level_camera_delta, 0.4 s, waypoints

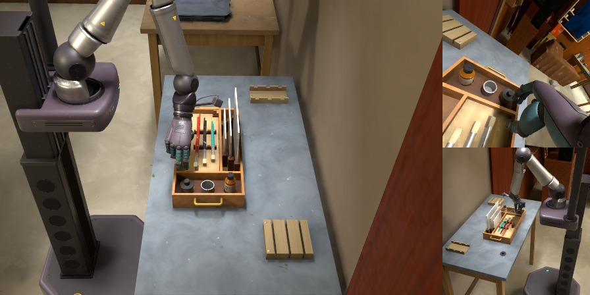R -91 1001 1048, 1 100 0, -16 0 -99, 41, tips 15 19 124, 24 75 126, 6 75 125, -10 41 66, -21 39 59. Base. Camera 1108, 1 67 74, 100 -2 0

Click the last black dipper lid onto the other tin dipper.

R488500668499469501500t500500500i500500500m500500500r500500500l500500500 B500500500
